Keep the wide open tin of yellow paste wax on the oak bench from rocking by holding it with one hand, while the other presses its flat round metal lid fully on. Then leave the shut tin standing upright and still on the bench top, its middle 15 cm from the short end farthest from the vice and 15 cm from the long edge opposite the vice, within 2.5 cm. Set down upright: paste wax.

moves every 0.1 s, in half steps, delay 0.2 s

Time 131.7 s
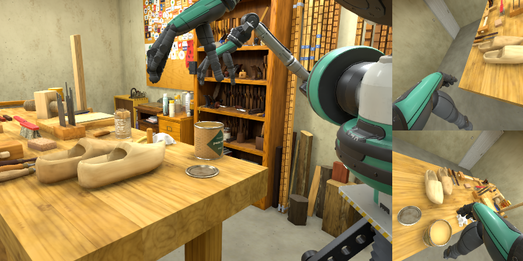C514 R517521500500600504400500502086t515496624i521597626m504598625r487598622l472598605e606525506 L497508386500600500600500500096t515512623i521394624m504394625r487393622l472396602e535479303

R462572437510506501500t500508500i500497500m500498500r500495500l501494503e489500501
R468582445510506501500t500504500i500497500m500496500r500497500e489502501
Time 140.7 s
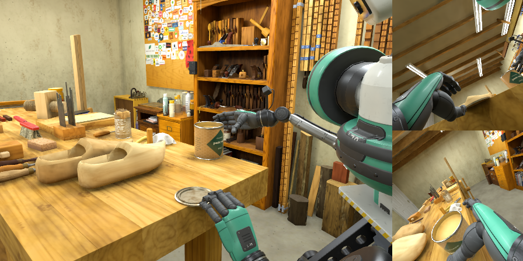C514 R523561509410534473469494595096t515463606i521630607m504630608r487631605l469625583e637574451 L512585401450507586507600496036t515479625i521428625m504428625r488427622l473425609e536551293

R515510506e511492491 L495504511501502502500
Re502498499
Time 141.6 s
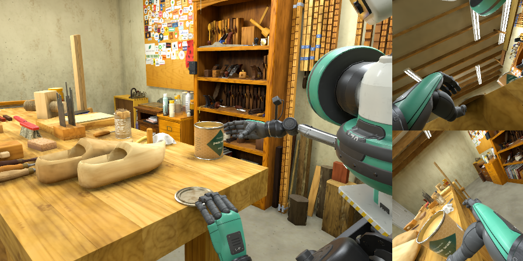C514 R530567512406526478477500597096t515463606i521630607m504630608r487631605l469625583e644570444 L510587406454500589500600500036t515479625i521428625m504428625r488427622l473425609e535555302

hold
hold
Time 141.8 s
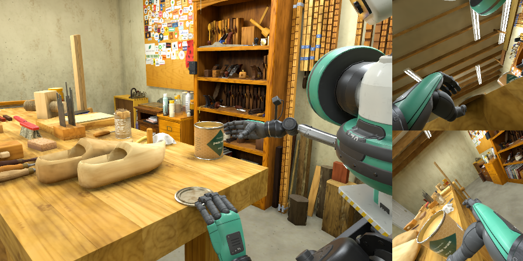C514 R530567512406526477477500597096t515463606i521630607m504630608r487631605l469625583e644570444 L509587406453500589500600500036t515479625i521428625m504428625r488427622l473425609e535555302

R473508494497500512500e488512505 L494500513
R447516489493500523500t500503503i500497503m500497503r500497503l501498503e482512520 L490500526t500496500i500502500m500502500r500503500l500503500
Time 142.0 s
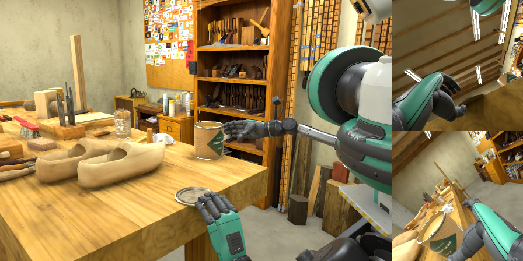C514 R530567512406526477477500597096t515463606i521630607m504630608r487631605l469625583e644570444 L509587406453500589500600500036t515479625i521428625m504428625r488427622l473425609e535555302

R441516487496500522500t500505505i500495504m500495504r500495504l501496505e482510526 L487502530t500495500i500504500m500504500r500505500l500505500
R451512488498500514500i500494505m500495505r500495504e477514520 L486500527i500504500m500504500
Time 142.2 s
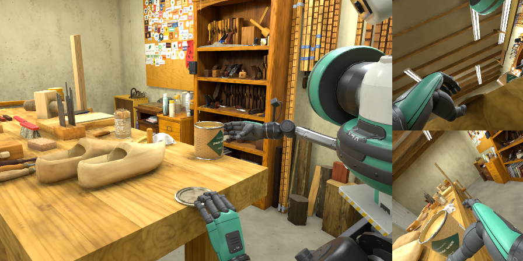C514 R527567511405523477476500597096t515463606i521630607m504630608r487631605l469625583e643571445 L509587407453500589500600500036t515479625i521428625m504428625r488427622l473425609e535555303

R459506490498500508500t500503503i500494504m500495504r500495504l501496504e468526503 L489500524t500496499i500501500m500501500
R467500491t500502503i500496504m500495504r500496504l501496504e464530489 L490498520t501489497i500505499m500502499
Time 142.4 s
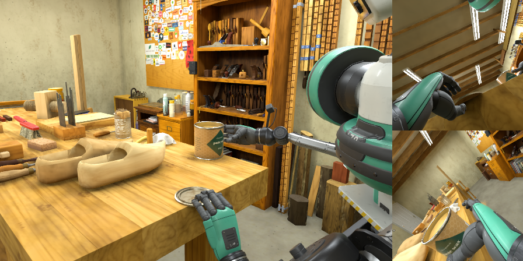C514 R519569510404513476476500597096t515467609i521626610m504627611r487627608l470622587e641572448 L507587411454500589500600500030t515475625i521431625m504431625r488431622l473429609e534556306

R481498492t500503502i500497502r500497503l501497503 L494498513t500498499i500501500m500500501
Rt500503502 Lt500495499i500503500m500502500
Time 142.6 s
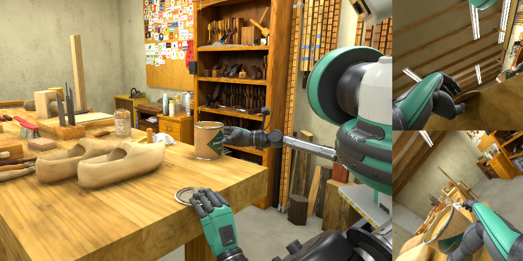C514 R515569509403510476476500597096t515468611i521623613m504624614r487624610l471620589e638574449 L506587414454500589500600500026t515473624i521431625m504431625r488432622l473430609e534557308

Rt500501500i500498501 Lt499506502i500499501m500500501
Rt500502501i500497502m500499500r500494504l501495505 Lt499503501i500501500m500503500r500503500l500503500
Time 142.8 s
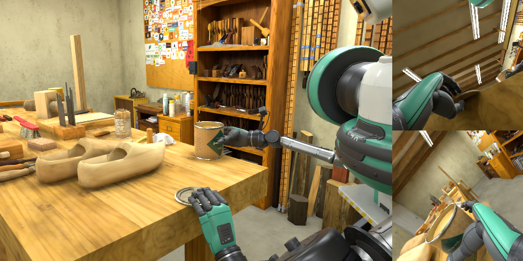C514 R514569508403510476476500597096t515470613i521622614m504622615r488623612l471618591e635577447 L505587415454500589500600500020t516468623i521434625m504432625r488432622l473430609e534557310

Rt500502501i500496503m500495503l501497503 Lt499499501i500504500m500505500r500505500l500505500
Rt500507505i500492506m500490507r500490507l500493506 Li500505500r500505500l500505500
Rt500510506i500489507m500489508r500488507l500490508 Lt500496500m500505500r500505500l500505500
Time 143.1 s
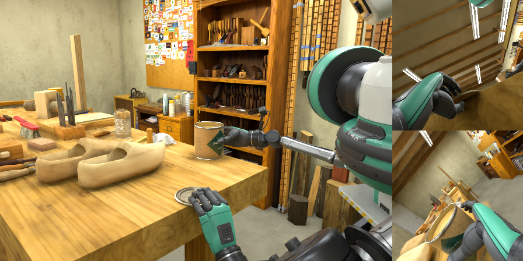C514 R514569508403510477476500597096t515471613i521620615m504621616r488621613l471617592e635577447 L505587415453500589500600500023t515471624i521434625m504433625r488433622l472430609e534557310

Rt500510506i500488507m500489507r500487505l500489508 Lt500496500i500505500m500505500r500505500l500505500
Rt500508505i500487505m500488504r500487502l500490506 Lt500496500i500505500m500505500r500505500l500505500
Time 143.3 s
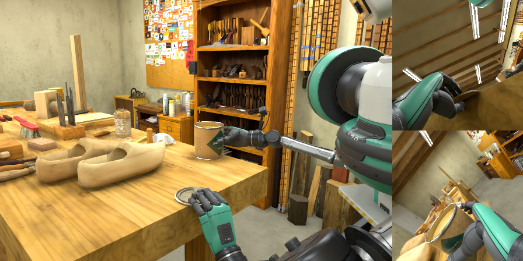C514 R514569508403510477476500597096t515474615i521616618m504617619r488616616l472614596e635577447 L505587415453500589500600500017t515469624i521437625m504437625r488436622l472434609e534557310

Rt500506504i500488503m500487502r500489501l500490505 Lt500496500i500505500m500505500r500505500l500505500
Rt500507503i500501500m500488500r500494500 Lt500496500i500505500m500505500r500505500l500505500
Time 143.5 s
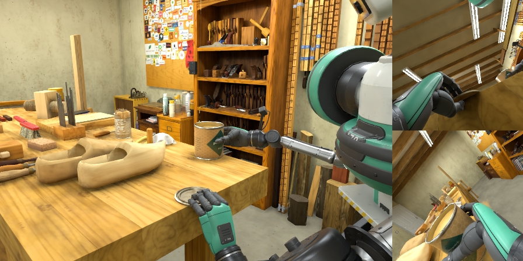C514 R514569508403510477476500597096t515481619i521609623m504610624r488607621l472606601e635577447 L505587415453500589500600500013t515467624i521439625m504439625r488439622l472437609e534557310

Rt500503501i500498501m500501500r500499500l500497501 Lt500496500i500505500m500505500r500505500l500505500
Rt500508503i500496501m500502500r500499500 Lt500496500i500506500m500506500r500505500l500505500
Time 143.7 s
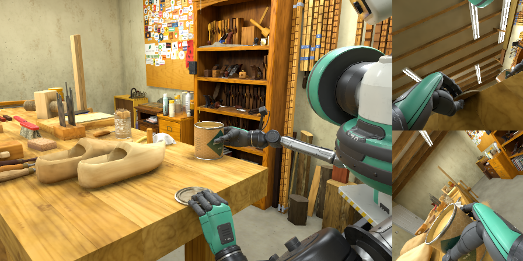C514 R514569508403510477476500597096t515485622i521602625m504602626r488600621l472600605e635577447 L505587415453500589500600500007t515465624i521442625m504443625r488442622l472440609e534557310

Rt500513503i499489502m500500501 Lt501494498i500504499m500502499r500502499l500506500
Rt501517504m500497500r500497501 Lt502479491i499511495m500505496r500504498
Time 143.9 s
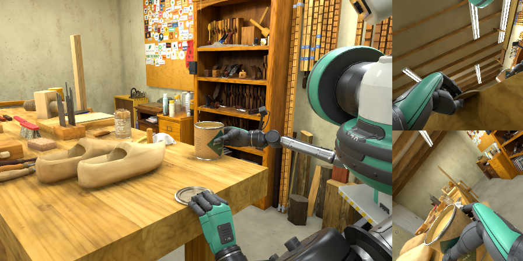C514 R514569508403510477476500597096t515484622i521605624m504601625r488600621l472596606e635577447 L505587415453500589500600500003t515463624i521445626m504445626r487445622l472443609e534557310

Lt505465482i499517491m501509494r501506497
Rt502521507i500492502r500499500 Lt505463479i498520489m501511494
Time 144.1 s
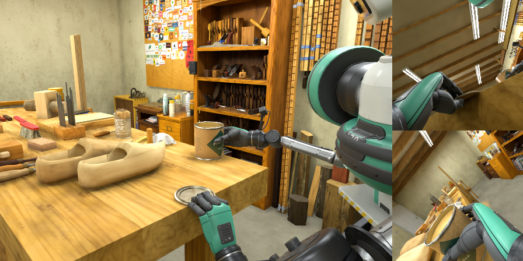C514 R514569508403510477476500597096t515483621i521603625m504602626r488599621l472596606e635577447 L505587415453500589500600500002t515463625i521446626m504446627r487446622l472446609e534557310

Rr500499500 Li499521489m501512494
hold
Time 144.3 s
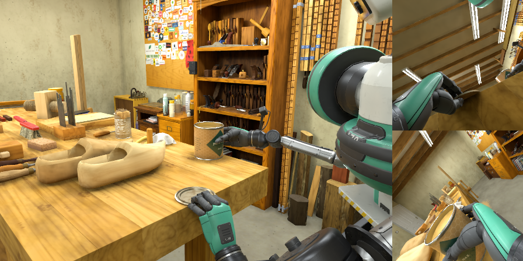C514 R514569508403510477476500597096t514481619i521604625m504601626r488599622l472596606e635577447 L505587415453500589500600500000t515461624i521446625m504446625r487446622l472449609e534557310

hold
R497500497500498500500 L502476499
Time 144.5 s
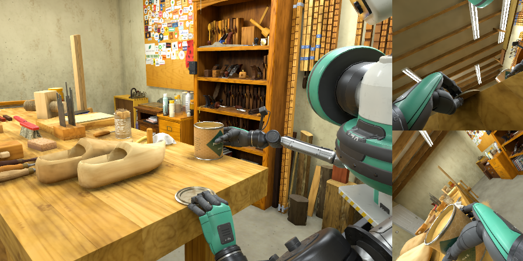C514 R514569508403510477476500597096t515482620i521604625m504601625r488600621l472596606e635577447 L505587415453500588500600500000t515460623i521446625m505446625r487446622l472449609e534557310

R493500490500496500500 L502452494500496500500
R488500476500494500500 L497438489500486500500
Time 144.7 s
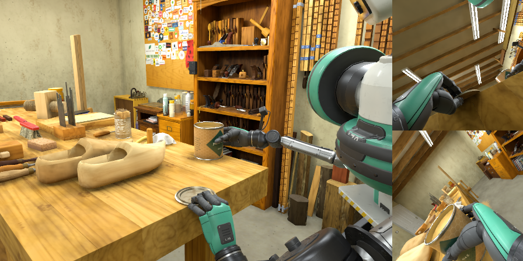C514 R514569508403510476476500597096t515482620i521604625m504601625r488600621l472596606e635577447 L506587415453500589500600500000t515460623i520446625m505446625r487446622l472449609e534557310

R482498461500490500500 L492436485500478500500t504466481i499524488
R476498447500486500500e511488520 L487436482502470501500e500486471
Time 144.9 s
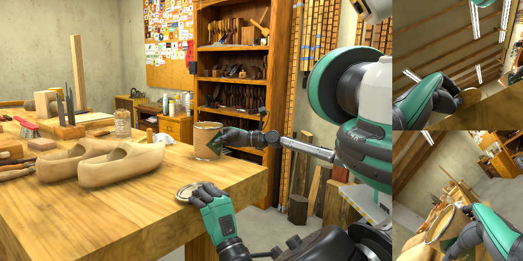C514 R513570507404510475475499597096t515482620i521605624m504601625r488600621l472596606e635576448 L505580414451500587500600499000t516459623i520444626m505447625r488449621l472449609e533554307

R470498439500482500500e511484528 L484440483502464501500e502494480
R468498432498480499500t501520506e502492521 L484442485502462501500e506500485
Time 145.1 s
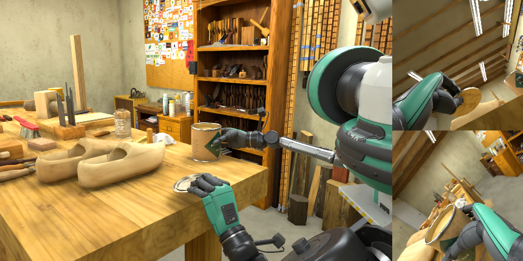C514 R511569502405510471470499596096t515482620i521605624m504601625r488600621l472596606e635576448 L504573412443501582500600499000t517459623i521444626m505447625r488449621l472449609e533552303

R467498428498480499500 L482442484500462500500t502467481r500502499e507504490
R465498427500480500500 L482442482500464500500e504506495
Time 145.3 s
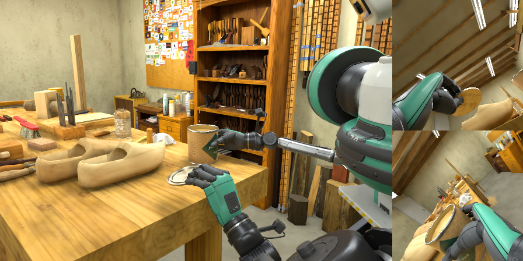C514 R507570495407510464464500593096t515482620i521605624m504601625r488600621l472596606e636575451 L502567410432500573500600500000t517459623i522444626m505447625r488449621l472449609e533551300

R465498427500482500500 L482444482502464501500e501506502
R465498427500482500500 L482444484502462501500e501506511
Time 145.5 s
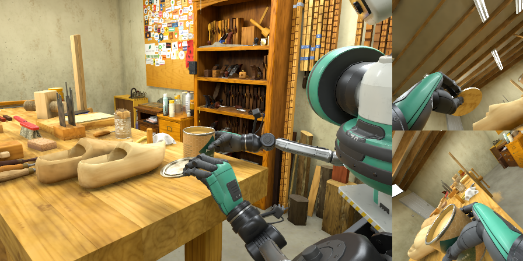C514 R504570486410510457457500590096t514483620i521605624m504602625r488600621l472596606e636575452 L499560408422501563500600499000t517459623i522445626m505447625r488449621l472449609e534552299

R465498427500482500500 L483446487499464502500e500506515
R465498427500482500500t503520506 L490466491499478502500e499504510
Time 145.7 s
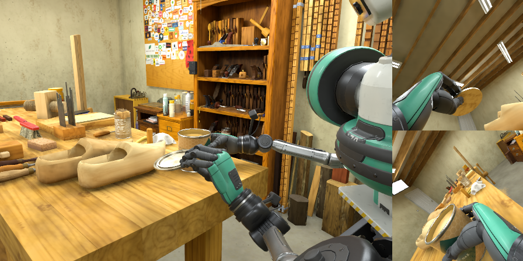C514 R500570478413510451451500587096t514483620i521605624m504602625r488601621l472596606e634576453 L497555405414500551501600500000t517459623i522445626m505447625r487449621l472449609e534552299

R465498427500484500500 Le498502506
R465498425501484498500e470516502
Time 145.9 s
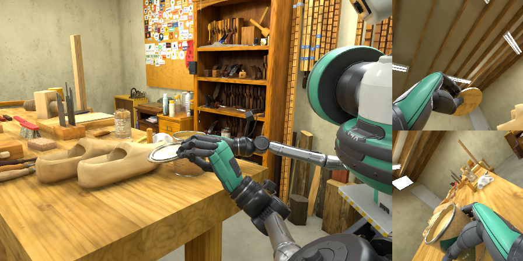C514 R496570470417510446445500584096t515483621i521605624m504602625r488601621l472596606e631578453 L495549404409500540500600499000t517459623i522445626m505447625r487449621l472449609e534553300

R465498425501484498500e469514506 Lt501467482i497525488r501503499
R465498427500486500500e464518494
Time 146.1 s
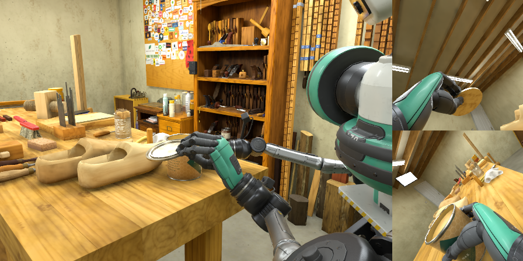C514 R493570464419510442442500581096t515484621i521605624m504602625r488601621l472596606e628580452 L495549403408500539500600500000t517459623i522445626m505447625r487449621l472449609e534553301

R465498427500488500500e462518493
R465498425500488500500e461516497
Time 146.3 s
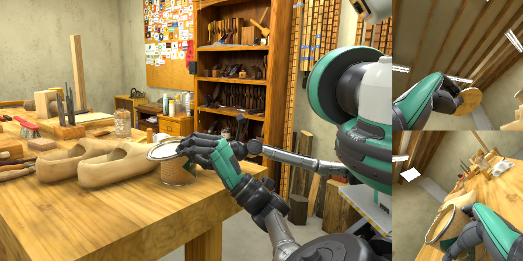C514 R489570453424511436436500577096t515484621i521605624m504602625r488601621l472596606e624581452 L495549403408500539500600500000t517459623i522444626m505447625r488449621l472449609e534553301

R465496425500488500500e459516497
R465496425500488500500e457516492
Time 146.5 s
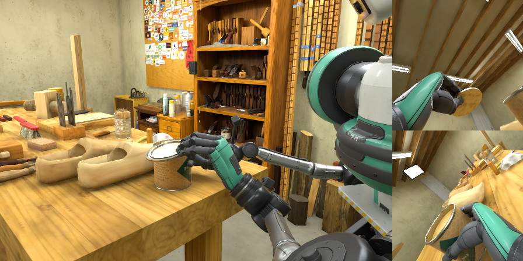C514 R486570447426511434434500575096t515484621i521605624m504602625r488601621l472596606e620584451 L495549403408500539500600500000t517459623i521445626m505447625r488449621l472449609e534553301

R465498425500490500500e455514489
R467496428500492500500e457512490
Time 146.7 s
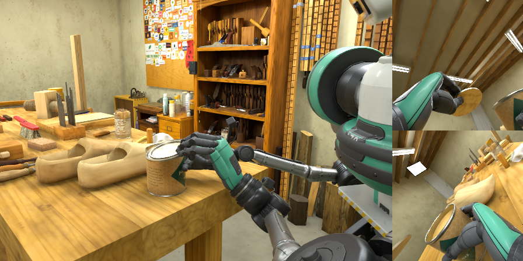C514 R481570437429510430429500571096t515484621i521605624m504602625r487601621l472596606e616585451 L495549403408500539500600500000t517459623i521445626m505447625r488449621l472449609e534553301

R470496433500494500500e459510492
R474498445500494500500e467508492
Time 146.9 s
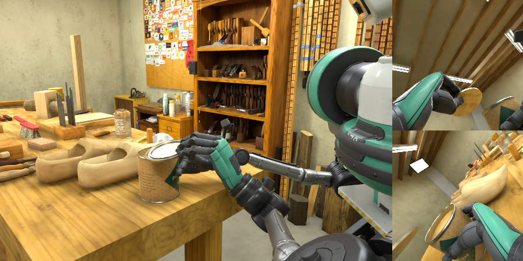C514 R477570429432510427427500568096t515484621i521605624m504602625r487601621l472596606e611587450 L495549403408500539500600500000t517459623i521445626m505447625r488449621l472449609e534553301

R481498457e473506492
R490496470e483502495 Lt500467482i498526487
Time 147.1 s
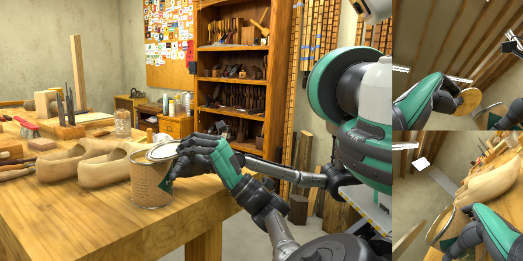C514 R474570422434510426426500567096t515484621i521605624m504602625r487601621l472596606e606588449 L495549403408500539500600500000t517459623i521445626m505447625r488449621l472449609e534553301

R495498482e488502499
R498498493t501520506m500496501e494500500
